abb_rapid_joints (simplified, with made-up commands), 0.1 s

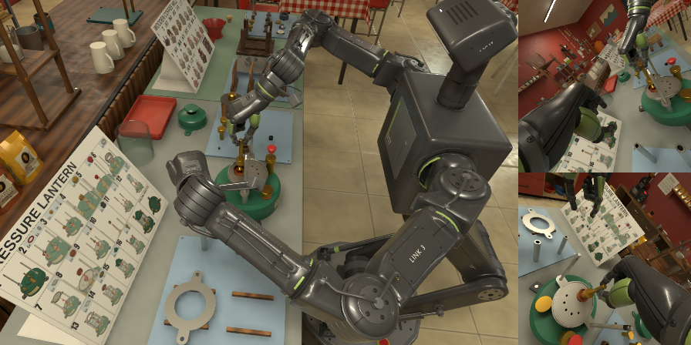R joints 105 28 -90 107 70 -71 60, 490 0 213, 5 2 -100, 90 43 6, 0, tips 16 37 124, 16 57 125, 7 45 63, -10 42 56, -22 42 51. L joints 84 52 -66 80 123 -63 -44, 563 191 244, 14 -36 -92, -36 85 -39, 24, tips 15 -20 124, 15 -74 125, 7 -44 74, -10 -40 66, -21 -39 60. Torso joints 339. Base. Camera 408 705 808, 3 -71 -71, -99 -9 5
T_ROB_R: MoveAbsJ [104.7,27.6,-89.7,107.5,70.2,-70.5,60.1], v10, fine, tool0;
T_ROB_R: g_MoveTo 0.0;
T_ROB_R: Set_thumb [15.5,37.1,123.8];
T_ROB_R: Set_index [16.0,57.2,124.8];
T_ROB_R: Set_middle [6.6,45.0,63.1];
T_ROB_R: Set_ring [-10.4,42.3,55.7];
T_ROB_R: Set_little [-22.1,41.7,50.5];
T_ROB_L: MoveAbsJ [84.1,52.0,-66.0,79.8,122.6,-62.9,-44.4], v10, fine, tool0;
T_ROB_L: g_MoveTo 23.6;
T_ROB_L: Set_thumb [15.1,-20.1,124.1];
T_ROB_L: Set_index [15.2,-73.5,125.4];
T_ROB_L: Set_middle [6.7,-43.8,73.7];
T_ROB_L: Set_ring [-9.7,-40.0,65.9];
T_ROB_L: Set_little [-21.5,-39.2,59.5];
Set_torso [339.2];
Set_base [0.0,0.0,0.0];

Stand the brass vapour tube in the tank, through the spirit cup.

T_ROB_R: MoveAbsJ [104.4,27.7,-89.8,107.6,69.9,-70.3,60.1], v30, fine, tool0;
T_ROB_R: g_MoveTo 0.3;
T_ROB_R: Set_thumb [16.5,45.4,120.8];
T_ROB_R: Set_index [17.7,49.1,121.7];
T_ROB_R: Set_middle [6.6,45.0,63.0];
T_ROB_R: Set_ring [-10.7,42.5,55.6];
T_ROB_R: Set_little [-21.5,41.2,50.8];
T_ROB_L: g_MoveTo 23.4;
T_ROB_L: Set_thumb [15.2,-20.2,124.2];
T_ROB_L: Set_index [15.4,-74.3,125.5];
T_ROB_L: Set_middle [6.6,-43.8,73.9];
T_ROB_L: Set_ring [-9.8,-40.0,65.7];
T_ROB_L: Set_little [-20.7,-39.3,59.0];
Set_base [0.0,-0.1,0.0];
